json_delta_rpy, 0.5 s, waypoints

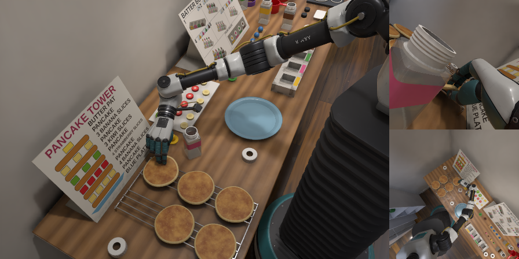R 493 -458 906, 46 36 -82, 64 50 58, 4, tips 15 36 125, 24 57 126, 6 54 127, -10 40 66, -21 39 60. Base. Camera 752 71 1760, -38 -50 -77, -77 64 -4

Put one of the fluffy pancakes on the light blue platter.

{"arm": {"position": {"x": 12.9, "y": 10.2, "z": 55.4}, "grip": 0.00, "thumb": {"thumb_x": 0.0, "thumb_y": 6.6, "thumb_z": -1.5}, "index": {"index_x": -0.3, "index_y": -6.8, "index_z": -1.4}, "middle": {"middle_x": 0.0, "middle_y": -7.0, "middle_z": -1.5}, "ring": {"ring_x": -0.1, "ring_y": 0.1, "ring_z": -0.3}, "little": {"little_x": 0.3, "little_y": 0.0, "little_z": 0.1}}}
